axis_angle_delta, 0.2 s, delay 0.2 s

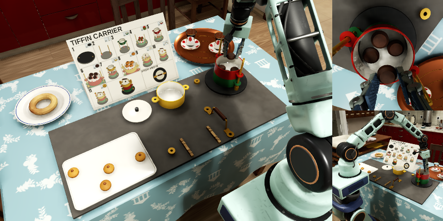R 617 -287 154, 17 -16 -97, 70 71 0, 36. Base. Camera -45 368 829, 58 -29 -76, -47 -88 -2

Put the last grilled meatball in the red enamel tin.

position: 0.2 0.0 -3.2; gripper: 3.4
base: 0.0 0.0 0.0
